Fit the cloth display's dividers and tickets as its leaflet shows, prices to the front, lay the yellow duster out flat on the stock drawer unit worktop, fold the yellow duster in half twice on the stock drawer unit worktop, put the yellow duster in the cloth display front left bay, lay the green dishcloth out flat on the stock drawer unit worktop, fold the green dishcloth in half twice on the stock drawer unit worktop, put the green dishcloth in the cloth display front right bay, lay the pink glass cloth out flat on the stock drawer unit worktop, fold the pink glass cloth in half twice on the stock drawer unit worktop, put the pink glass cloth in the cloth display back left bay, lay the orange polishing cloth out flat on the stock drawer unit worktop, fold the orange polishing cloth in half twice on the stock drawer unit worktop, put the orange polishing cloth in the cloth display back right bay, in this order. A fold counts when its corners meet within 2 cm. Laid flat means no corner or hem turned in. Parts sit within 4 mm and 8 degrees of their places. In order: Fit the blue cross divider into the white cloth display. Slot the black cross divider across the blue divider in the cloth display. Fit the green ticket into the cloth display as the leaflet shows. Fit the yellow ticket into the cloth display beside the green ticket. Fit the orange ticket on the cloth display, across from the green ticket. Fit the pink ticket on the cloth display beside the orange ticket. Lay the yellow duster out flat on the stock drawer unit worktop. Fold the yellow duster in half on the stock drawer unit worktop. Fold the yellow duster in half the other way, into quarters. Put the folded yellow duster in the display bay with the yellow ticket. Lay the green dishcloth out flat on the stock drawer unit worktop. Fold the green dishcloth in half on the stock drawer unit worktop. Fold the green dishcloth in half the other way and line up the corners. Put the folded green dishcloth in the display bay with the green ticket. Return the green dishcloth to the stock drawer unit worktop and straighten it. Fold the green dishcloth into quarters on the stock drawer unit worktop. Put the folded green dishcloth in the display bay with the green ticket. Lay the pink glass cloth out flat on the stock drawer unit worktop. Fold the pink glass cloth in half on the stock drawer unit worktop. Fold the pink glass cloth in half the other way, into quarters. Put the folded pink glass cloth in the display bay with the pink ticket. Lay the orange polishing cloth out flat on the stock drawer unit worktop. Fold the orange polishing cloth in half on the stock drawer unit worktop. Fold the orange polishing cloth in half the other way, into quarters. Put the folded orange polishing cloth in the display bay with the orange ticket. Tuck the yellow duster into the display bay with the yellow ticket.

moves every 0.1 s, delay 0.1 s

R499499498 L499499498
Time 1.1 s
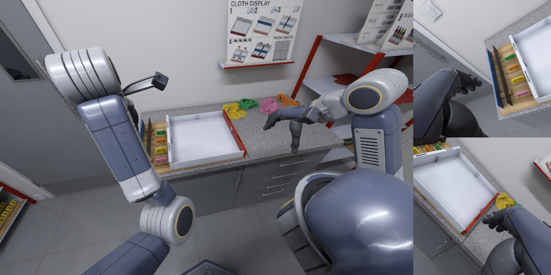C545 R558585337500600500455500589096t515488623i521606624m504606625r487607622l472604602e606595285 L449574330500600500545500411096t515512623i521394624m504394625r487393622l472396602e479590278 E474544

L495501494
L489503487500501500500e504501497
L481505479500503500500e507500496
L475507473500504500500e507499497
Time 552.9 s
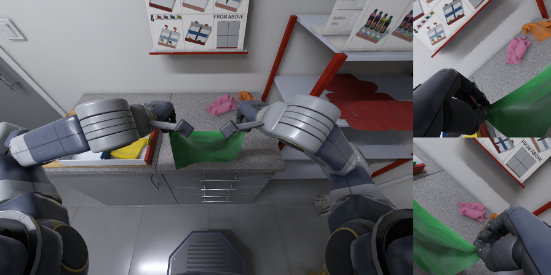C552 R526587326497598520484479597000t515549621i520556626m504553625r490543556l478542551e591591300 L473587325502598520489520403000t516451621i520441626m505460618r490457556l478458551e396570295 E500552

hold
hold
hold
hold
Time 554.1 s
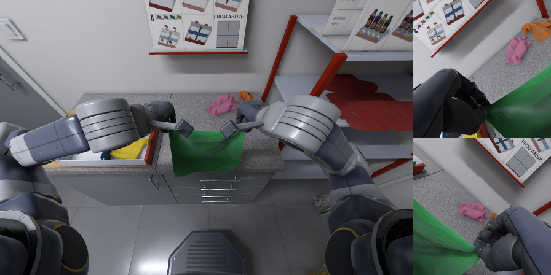C552 R526587326497598520484479597000t515549621i520556626m504553625r490543556l478542551e591591300 L473587325502598520489520403000t516451621i520441626m505460618r490457556l478458551e396570295 E500552

hold
hold
hold
hold
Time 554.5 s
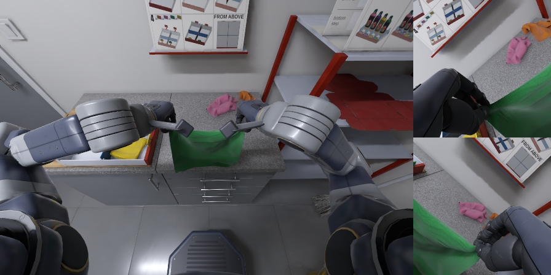C552 R526587326497598520484479597000t515549621i520556626m504553625r490543556l478542551e591591300 L473587325502598520489520403000t516451621i520441626m505460618r490457556l478458551e396570295 E500552

hold
hold
hold
hold
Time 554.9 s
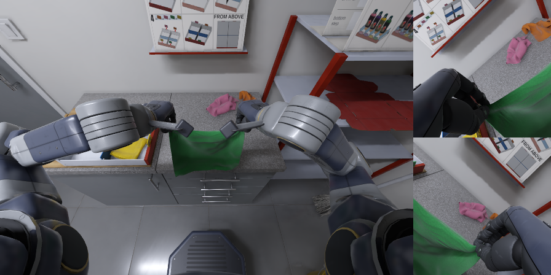C552 R526587326497598520484479597000t515549621i520556626m504553625r490543556l478542551e591591300 L473587325502598520489520403000t516451621i520441626m505460618r490457556l478458551e396570295 E500552

hold
hold
hold
hold
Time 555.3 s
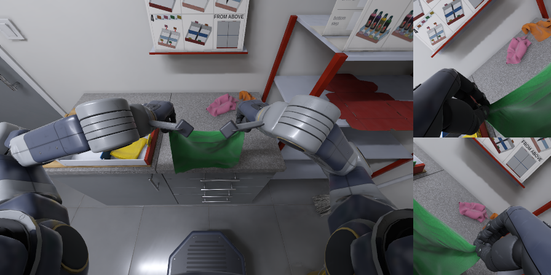C552 R526587326497598520484479597000t515549621i520556626m504553625r490543556l478542551e591591300 L473587325502598520489520403000t516451621i520441626m505460618r490457556l478458551e396570295 E500552

R500505495e507499496 L500504495e496495497
R501511490e514496492 L500511491e492491493
R502516486e520495488 L500516487e493498493
R502520484e522494485 L500520486e495507493
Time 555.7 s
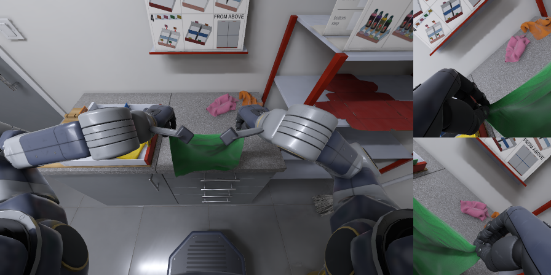C552 R527590323497598520484479597000t515549621i520556626m504553625r490543556l478542551e594590298 L473590323502598520489520403000t516451621i520441626m505460618r490457556l478458551e394568293 E500552

R501524489e521497483 L500523490
R501527495499500500500e516506481 L500526495
R500528499e510514480 L500528498499500500500
R500527499499500501500e508516479 L501528499
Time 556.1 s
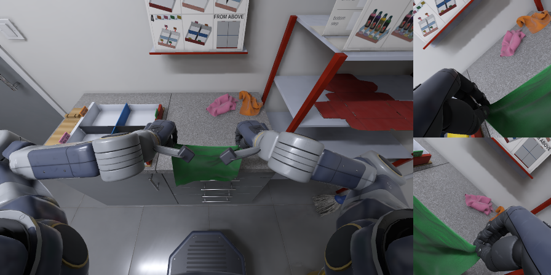C552 R527603320497598520484480597000t515549621i520556626m504553625r490543556l478542551e603592289 L473603320502598519489519402000t516451621i520441626m505460618r490457556l478458551e392574290 E500552

R500527499499500500500e507514479 L501527499499500500500
R500527499499500500500e506512481 L500527499499500500500e497520489
R500526500499500500500e505512481 L499526501499500500500e498521488
R500524504499500500500e502515482 L500524504499500500500e498514490
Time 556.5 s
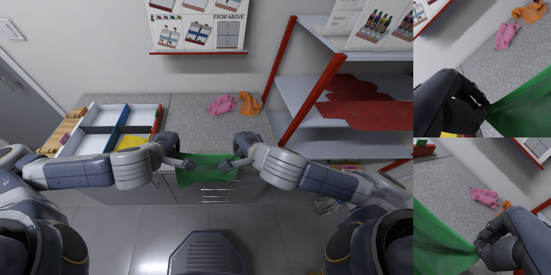C552 R527615320497598518484482597000t515549621i520556626m504553625r490543556l478542551e606597281 L473615320502598517489517402000t516451621i520441626m505460618r490457556l478458551e391582285 E500552

R499518513498500500500e499510489 L500517513499500500500e499505495
R500512522 L500511522498500500500
R500508527498499500500 L500508527498500500500
R500507527 L500508527498500500500
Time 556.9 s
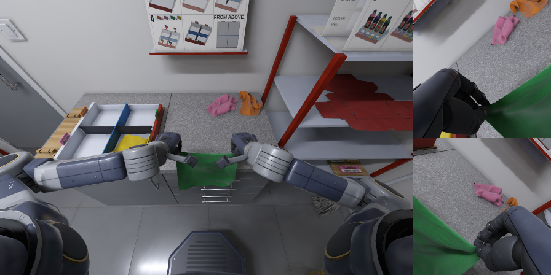C552 R527621328498599515484485597000t515549621i520556626m504553625r490543556l478542551e606600278 L473621327502599515489515402000t516451621i520441626m505460618r490457556l478458551e391583284 E500552

R500509525499500500500 L500510525e503498505
R501512524498500500500 L500511524499500500500
R501514523498500500500 L500513523498500500500
R500515522499500500500e496498507 L500515522498500500500
